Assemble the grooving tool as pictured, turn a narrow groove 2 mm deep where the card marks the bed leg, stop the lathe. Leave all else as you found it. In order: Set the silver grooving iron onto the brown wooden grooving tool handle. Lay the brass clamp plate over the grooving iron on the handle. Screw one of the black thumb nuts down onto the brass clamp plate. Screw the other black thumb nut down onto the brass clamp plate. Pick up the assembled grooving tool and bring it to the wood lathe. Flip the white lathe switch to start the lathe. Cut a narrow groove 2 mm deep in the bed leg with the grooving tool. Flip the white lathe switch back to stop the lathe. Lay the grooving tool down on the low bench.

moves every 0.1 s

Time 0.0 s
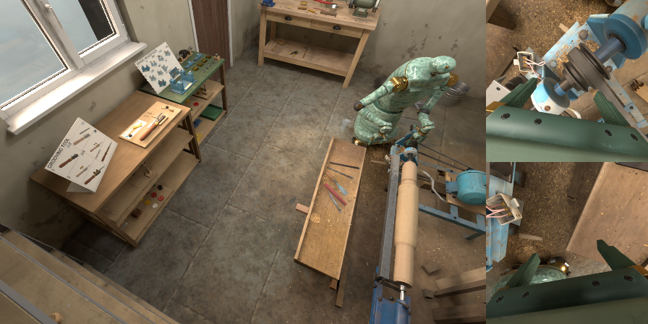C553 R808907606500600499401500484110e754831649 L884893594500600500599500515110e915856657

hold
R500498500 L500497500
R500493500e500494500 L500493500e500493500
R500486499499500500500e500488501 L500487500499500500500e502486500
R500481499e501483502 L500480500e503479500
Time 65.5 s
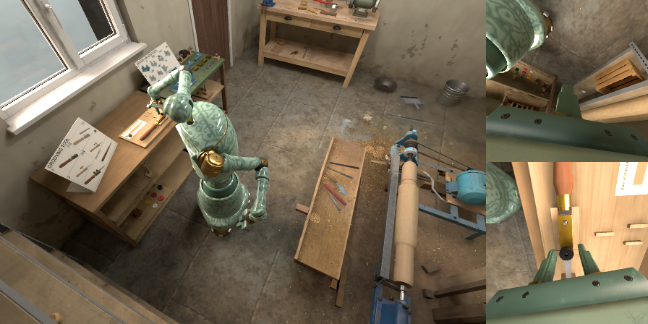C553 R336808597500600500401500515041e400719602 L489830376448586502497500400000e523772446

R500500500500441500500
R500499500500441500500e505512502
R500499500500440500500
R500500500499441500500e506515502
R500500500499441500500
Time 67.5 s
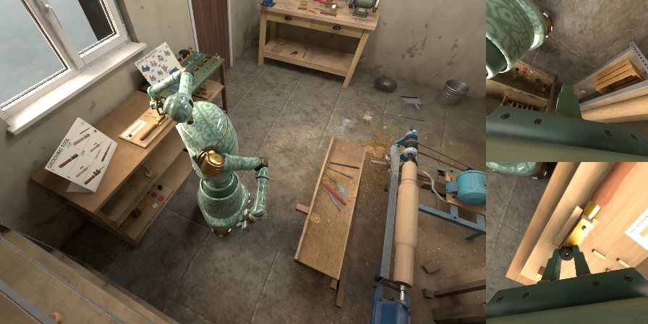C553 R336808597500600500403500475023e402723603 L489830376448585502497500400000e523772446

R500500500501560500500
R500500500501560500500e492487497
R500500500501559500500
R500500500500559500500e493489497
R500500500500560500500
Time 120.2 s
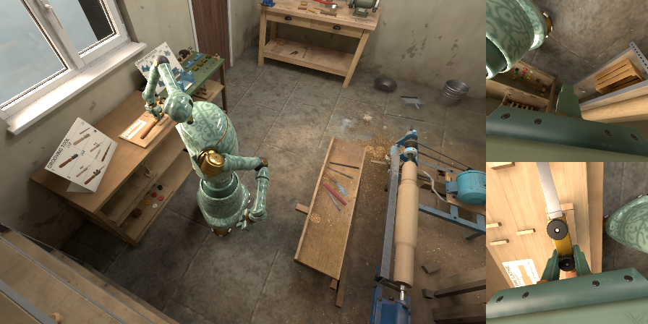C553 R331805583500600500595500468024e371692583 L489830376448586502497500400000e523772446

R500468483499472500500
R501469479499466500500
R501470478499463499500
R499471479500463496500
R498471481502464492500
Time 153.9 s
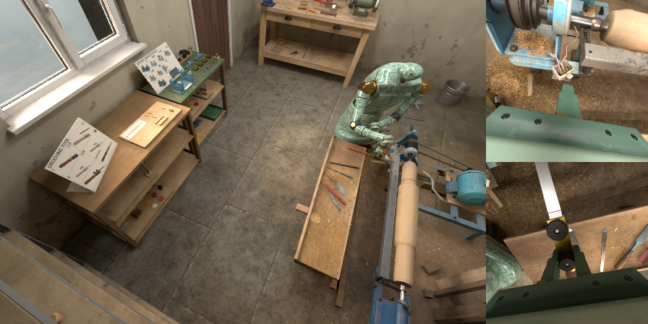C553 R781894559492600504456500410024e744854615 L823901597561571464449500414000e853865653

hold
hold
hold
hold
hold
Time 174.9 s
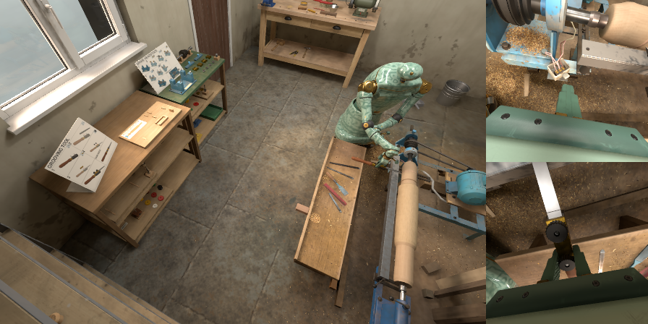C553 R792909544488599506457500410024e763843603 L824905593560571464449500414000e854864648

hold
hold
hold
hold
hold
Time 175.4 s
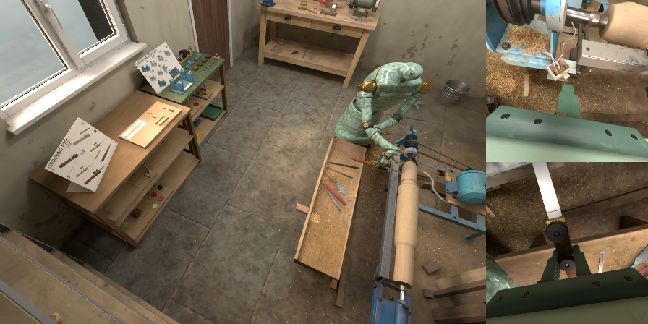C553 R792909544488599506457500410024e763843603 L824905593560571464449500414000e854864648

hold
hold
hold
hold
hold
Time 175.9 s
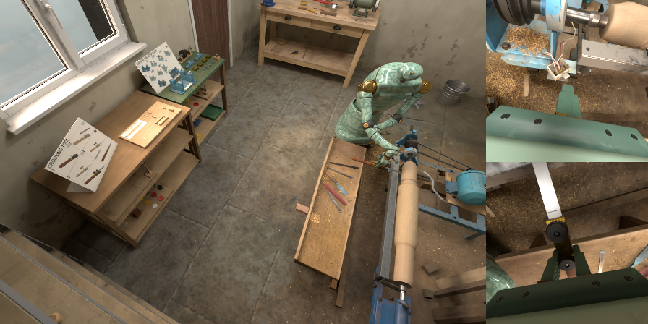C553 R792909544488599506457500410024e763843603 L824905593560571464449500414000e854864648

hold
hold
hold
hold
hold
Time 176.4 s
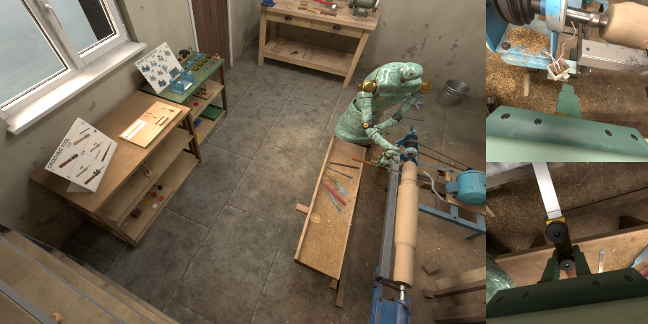C553 R792909544488599506457500410024e763843603 L824905593560571464449500414000e854864648

hold
hold
hold
hold
hold
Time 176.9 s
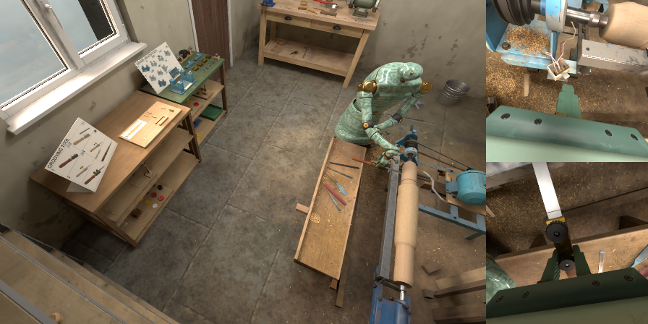C553 R792909544488599506457500410024e763843603 L824905593560571464449500414000e854864648

hold
hold
hold
hold
hold
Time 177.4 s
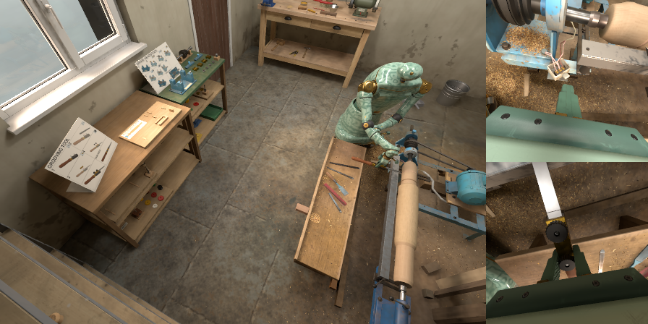C553 R792909544488599506457500410024e763843603 L824905593560571464449500414000e854864648

hold
hold
hold
hold
hold
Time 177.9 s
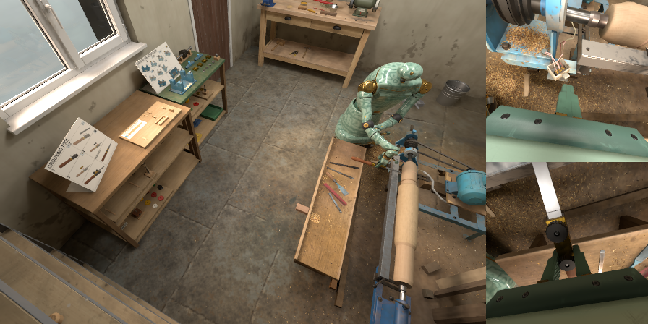C553 R792909544488599506457500410024e763843603 L824905593560571464449500414000e854864648

hold
hold
hold
hold
hold
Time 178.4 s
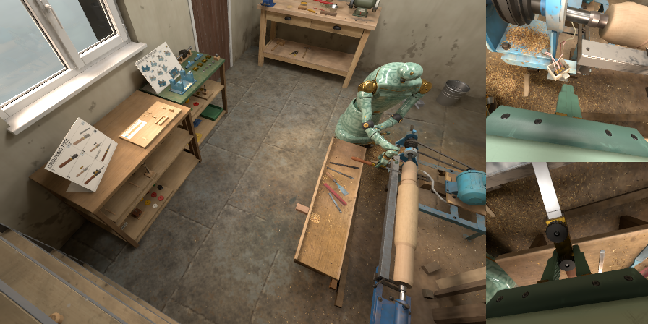C553 R792909544488599506457500410024e763843603 L824905593560571464449500414000e854864648

hold
hold
hold
hold
hold
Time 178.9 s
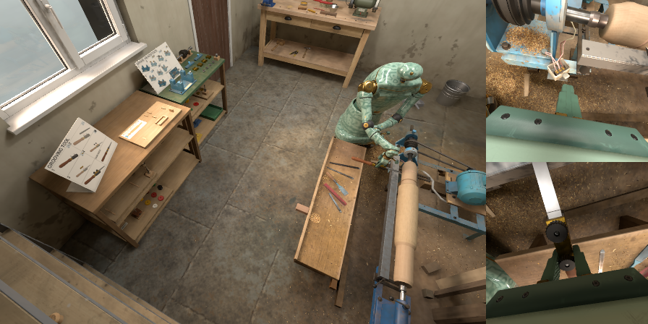C553 R792909544488599506457500410024e763843603 L824905593560571464449500414000e854864648

hold
hold
hold
hold
hold
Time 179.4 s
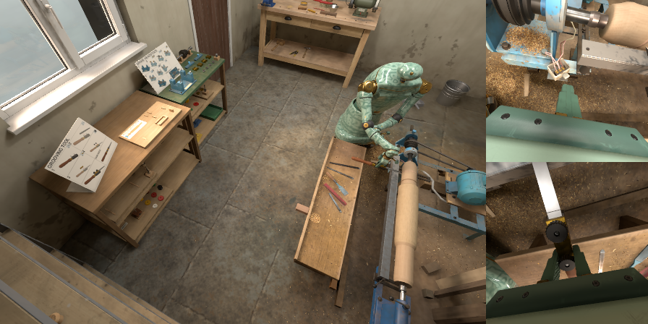C553 R792909544488599506457500410024e763843603 L824905593560571464449500414000e854864648

hold
hold
hold
hold
hold
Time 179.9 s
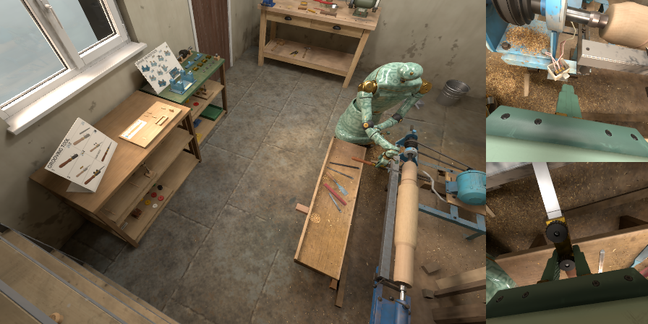C553 R792909544488599506457500410024e763843603 L824905593560571464449500414000e854864648

hold
hold
hold
hold
hold
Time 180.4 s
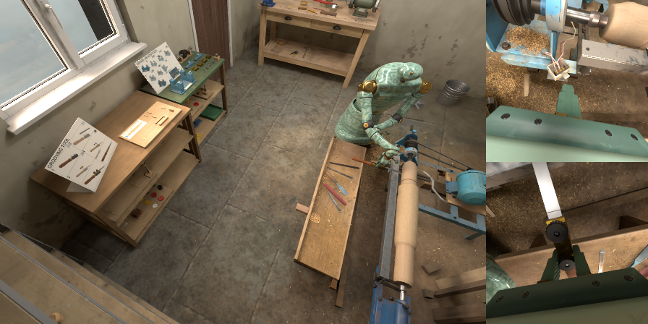C553 R792909544488599506457500410024e763843603 L824905593560571464449500414000e854864648

hold
hold
hold
hold
hold
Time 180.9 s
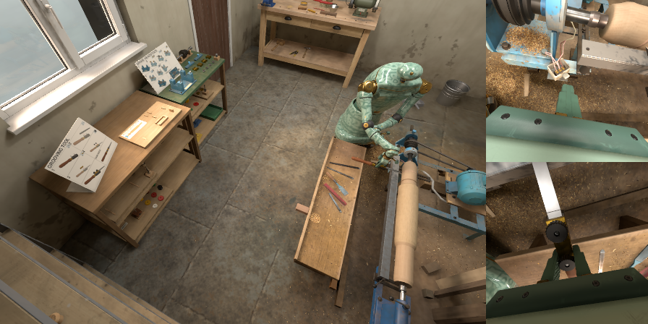C553 R792909544488599506457500410024e763843603 L824905593560571464449500414000e854864648

hold
hold
hold
hold
hold
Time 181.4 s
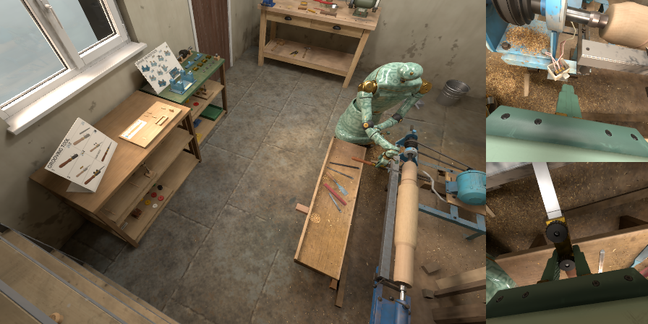C553 R792909544488599506457500410024e763843603 L824905593560571464449500414000e854864648

hold
hold
hold
hold
hold
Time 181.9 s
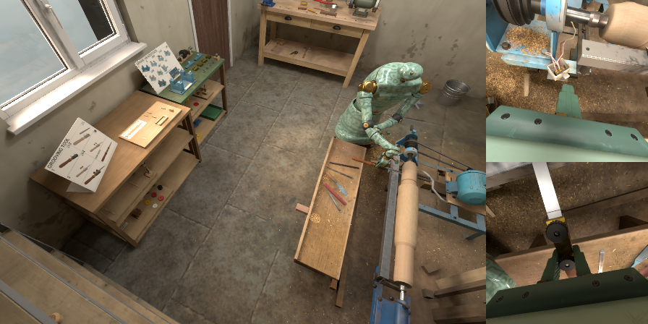C553 R792909544488599506457500410024e763843603 L824905593560571464449500414000e854864648

hold
hold
hold
hold
hold
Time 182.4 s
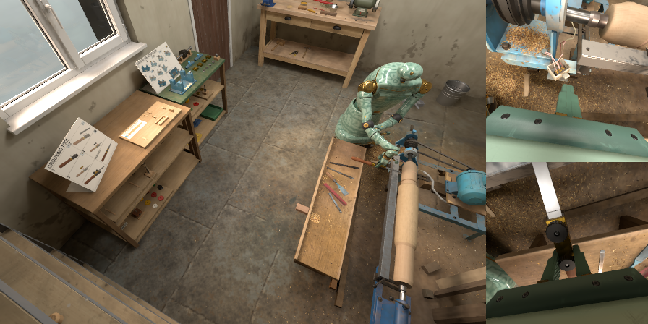C553 R792909544488599506457500410024e763843603 L824905593560571464449500414000e854864648

hold
hold
hold
hold
hold
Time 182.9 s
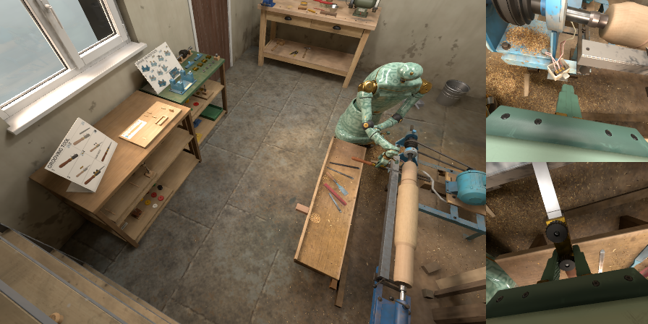C553 R792909544488599506457500410024e763843603 L824905593560571464449500414000e854864648

hold
hold
hold
hold
hold
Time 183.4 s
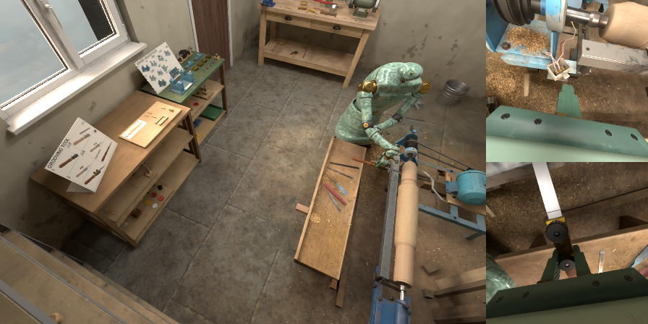C553 R792909544488599506457500410024e763843603 L824905593560571464449500414000e854864648

hold
hold
hold
hold
hold
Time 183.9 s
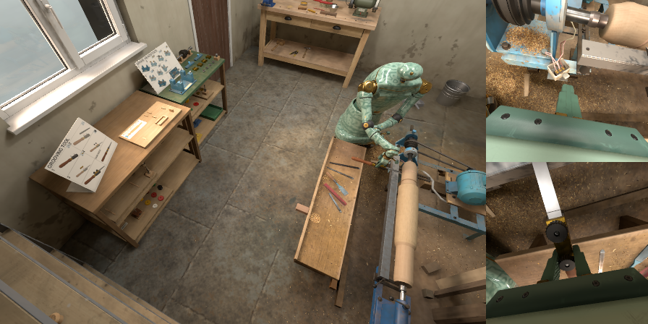C553 R792909544488599506457500410024e763843603 L824905593560571464449500414000e854864648

hold
hold
hold
hold
hold
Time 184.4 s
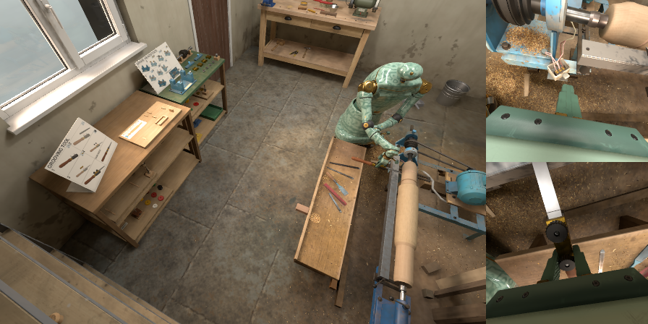C553 R792909544488599506457500410024e763843603 L824905593560571464449500414000e854864648

hold
hold
hold
hold
hold
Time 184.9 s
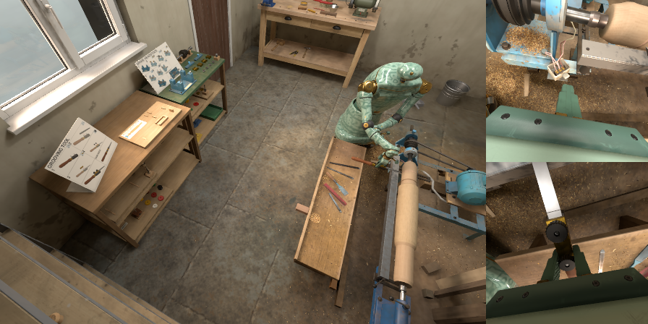C553 R792909544488599506457500410024e763843603 L824905593560571464449500414000e854864648

hold
R498494501 L501495496498499502510
R495491502 L502489489497497504511
R490487505 L505479480495494507500
R485485508500499501500 L507471473493491510509
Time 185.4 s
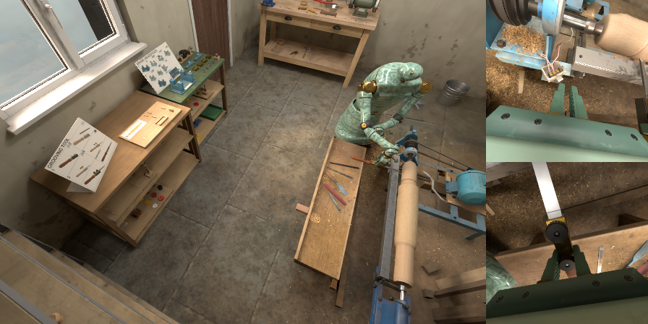C553 R789906546488599506457500410024e760845604 L825899586557574464455491411020e855864646

R477486512500498501500 L510467470491490512500e505497486
R469490516501497501500 L512464469490489513509e506497484
R466494520501496501500 L516462470489489512500
R469498525501494501500 L518461471489489512509
R479503534501491501500 L521460473489489511500
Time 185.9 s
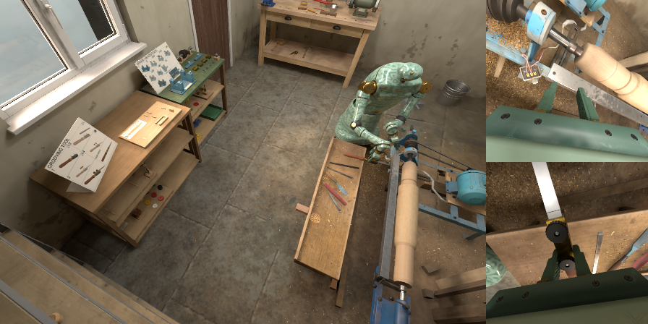C553 R774904556487599504465499406024e745853614 L833880570546579460478467408038e857862639

R490509542501489502500 L524459475489489511509
R498513548501487502500 L527459478488489511500
R501514551501486501500 L528459481487489510508
R503515552501486501500 L530459484487489510500
R503515551501487502500 L532460486487489510509e508496488
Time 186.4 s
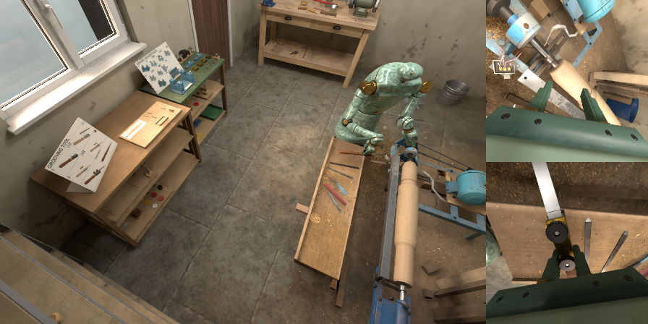C553 R774912582485599501489499401024e733860632 L848859559538579451505446416064e859860633

R501517548501487502500 L534461489488489509500e509496488
R498519543501488501500 L532465493489490508500
R494521538501489501500 L524473496491492506500
R491522533500490501500 L516483499494494504500
R490523529500491502500 L508491500
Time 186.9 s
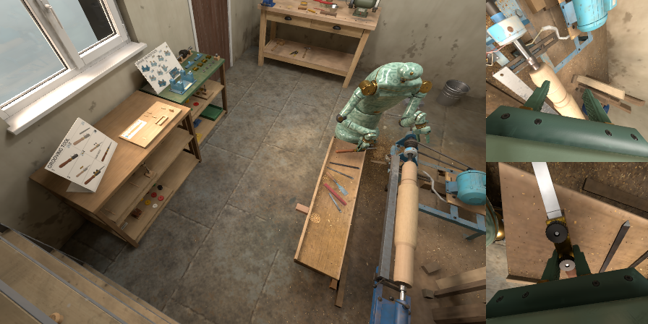C553 R771925602484599498511500401024e724861646 L861845556536575445524435428064e861859629

R490522526500492502500 L502496500498499500503
R493520519500495501500
R495518513500497501500
R497515505
R499513502
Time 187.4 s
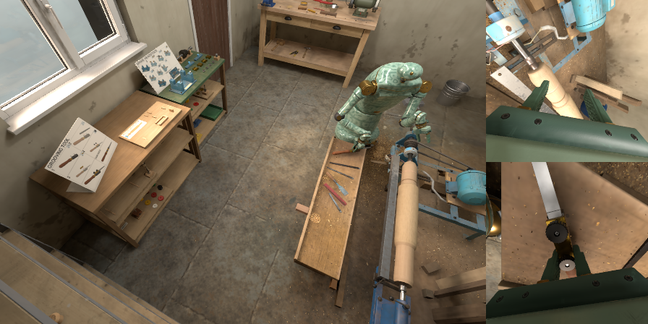C553 R769936609483599497518500402024e721861650 L861844556537574444524434429067e862859628

R501510500500500501500
R500507501
R500503500
R500501500
hold
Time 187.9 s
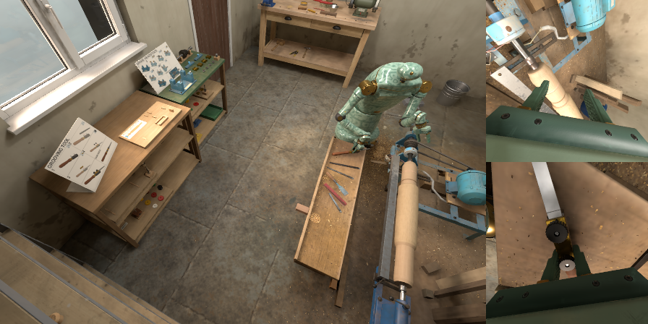C553 R769939609481598497518501402024e723861650 L861844556537574444524434429067e862859629

hold
hold
R500502500500500498526
hold
hold
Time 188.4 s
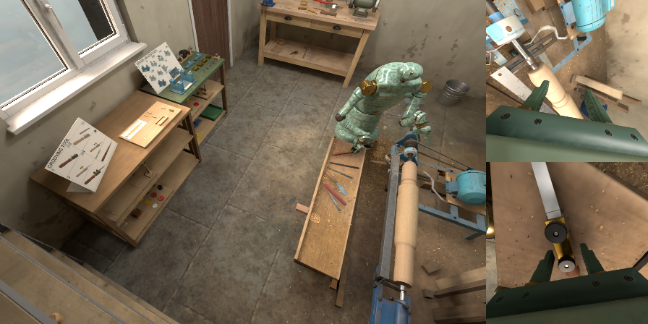C553 R769940609483598497518500402049e723861650 L861845556537574444524435428067e862859629

hold
R500498501
R500494501
R500487500
R500478500
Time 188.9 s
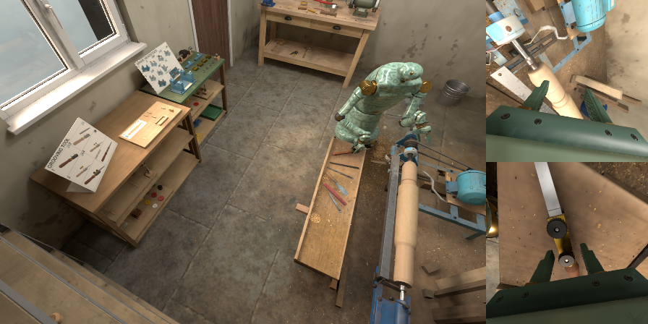C553 R769936609483599497518500402050e722861650 L861844556537574444524434429067e862859629

R499472499
R498468497
R497466493500500500511
R493462485
R489459478500500501516e491492484
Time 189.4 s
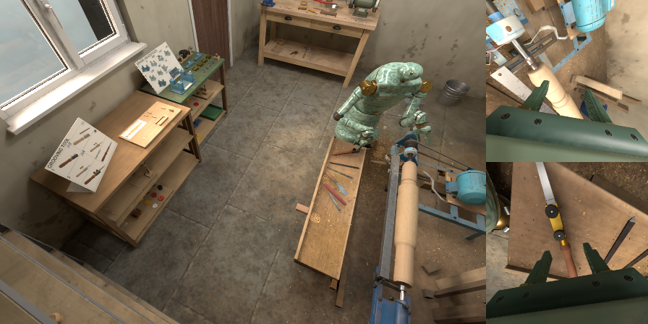C553 R767918605484599497518500402071e717858649 L861844556537574444524434429067e862859629

R488457474
R487457473500500500506
R487457473 L500499501
R487460474
R491469480
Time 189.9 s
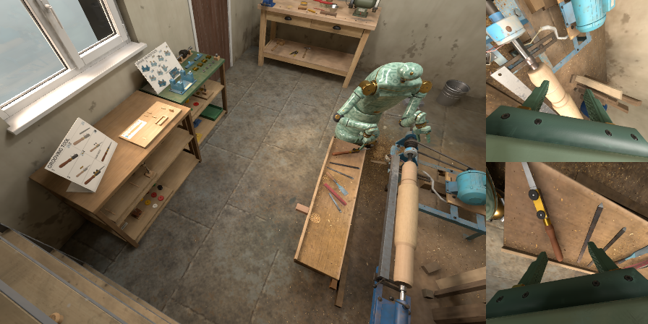C553 R760896591484599496518499402077e712852638 L861844556537574444524434429067e862859629

R494480487
R497490494
hold
hold
hold
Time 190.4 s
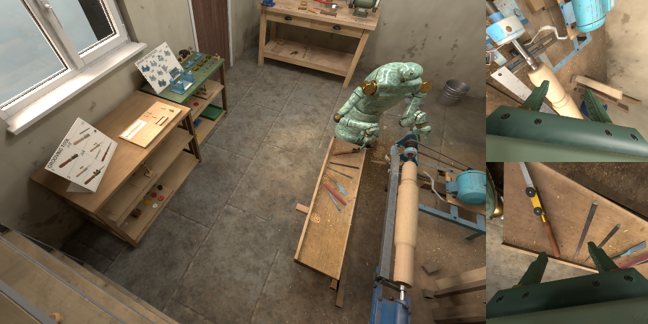C553 R759893589484599497518500402077e711849634 L861844556537574444524434429067e862859629

hold
hold
R500500500
hold
hold
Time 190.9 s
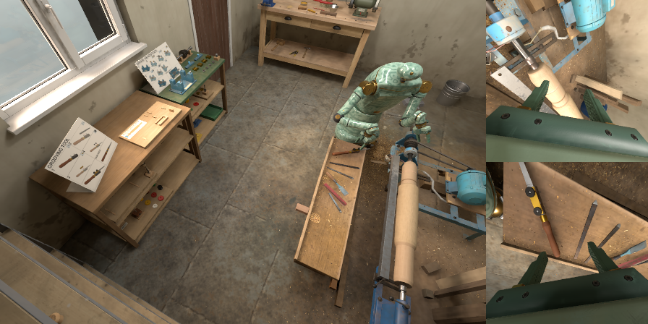C553 R759893589484599497518500402077e711849634 L861844556537574444524434429067e862859629

hold
hold
hold
hold
hold
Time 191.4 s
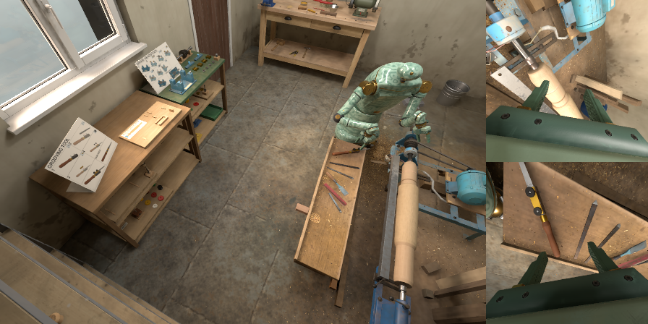C553 R759893589484599497518500402077e711849634 L861844556537574444524434429067e862859629

hold
hold
hold
hold
hold
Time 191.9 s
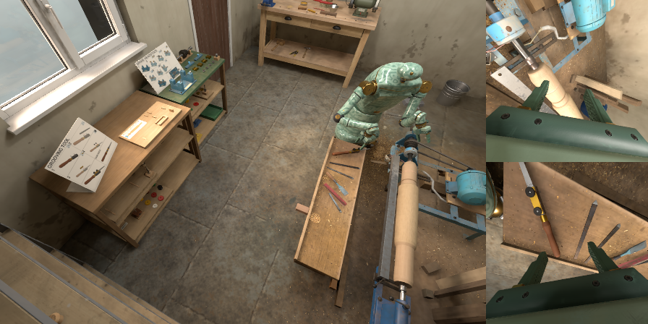C553 R759893589484599497518500402077e711849634 L861844556537574444524434429067e862859629

hold
hold
hold
hold
hold
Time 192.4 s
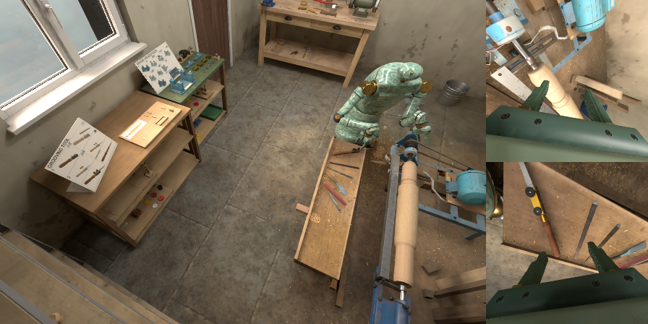C553 R759893589484599497518500402077e711849634 L861844556537574444524434429067e862859629

hold
hold
hold
hold
hold
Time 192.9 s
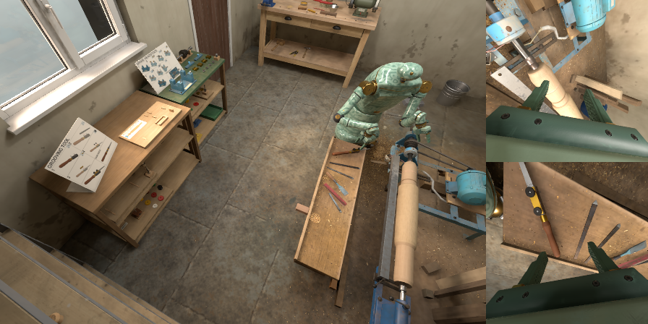C553 R759893589484599497518500402077e711849634 L861844556537574444524434429067e862859629

hold
hold
hold
hold
hold
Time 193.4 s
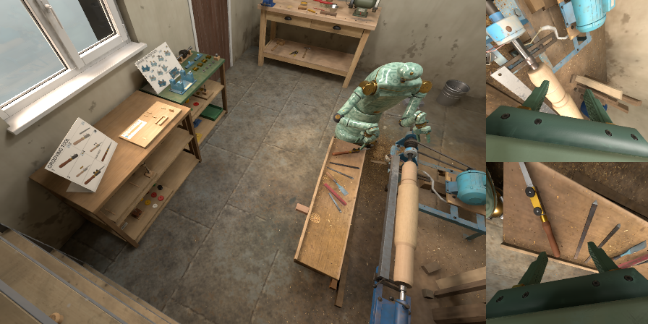C553 R759893589484599497518500402077e711849634 L861844556537574444524434429067e862859629

hold
hold
hold
hold
hold
